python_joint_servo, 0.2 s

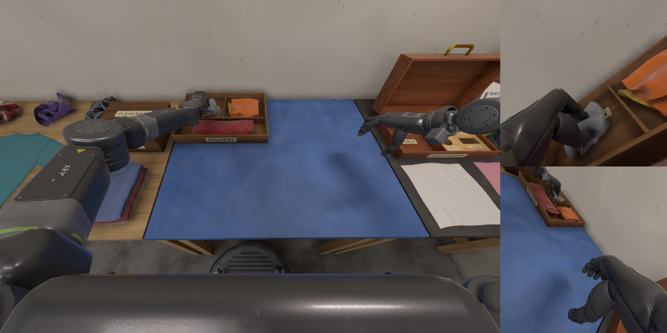R joints 65 87 -65 107 98 -47 -15, 443 -399 148, 7 4 -100, 86 50 8, 76, tips 15 1 124, 21 92 125, 4 92 125, -13 92 122, -27 94 108. L joints 78 22 -104 48 4 -25 99, 768 207 39, 52 1 -86, -86 1 -52, 10, tips 15 -24 126, 22 -49 125, 3 -50 126, -12 -47 121, -27 -49 109. Torso joints 296. Base. Head 0 54. Camera 82 -2 554, 55 0 -84, 0 -100 0
right.servo_j([1.129, 1.527, -1.141, 1.863, 1.709, -0.817, -0.260])
right.gripper.move(0.076)
right.move_thumb(0.015, 0.001, 0.124)
right.move_index(0.021, 0.092, 0.125)
right.move_middle(0.004, 0.092, 0.125)
right.move_ring(-0.013, 0.092, 0.122)
right.move_little(-0.027, 0.094, 0.108)
left.servo_j([1.355, 0.388, -1.821, 0.836, 0.074, -0.435, 1.724])
left.gripper.move(0.010)
left.move_thumb(0.015, -0.024, 0.126)
left.move_index(0.022, -0.049, 0.125)
left.move_middle(0.003, -0.050, 0.126)
left.move_ring(-0.012, -0.047, 0.121)
left.move_little(-0.027, -0.049, 0.109)
torso.move(0.296)
base.move(0.000, 0.000, 0.000)
head.move(0.000, 0.951)

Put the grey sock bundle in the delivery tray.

right.servo_j([1.130, 1.526, -1.141, 1.863, 1.709, -0.818, -0.260])
right.move_ring(-0.012, 0.093, 0.122)
left.servo_j([1.402, 0.377, -1.907, 0.842, 0.299, -0.438, 1.595])
left.gripper.move(0.013)
left.move_thumb(0.015, -0.025, 0.124)
left.move_index(0.022, -0.066, 0.127)
left.move_middle(0.004, -0.066, 0.126)
left.move_ring(-0.013, -0.067, 0.123)
left.move_little(-0.030, -0.067, 0.111)
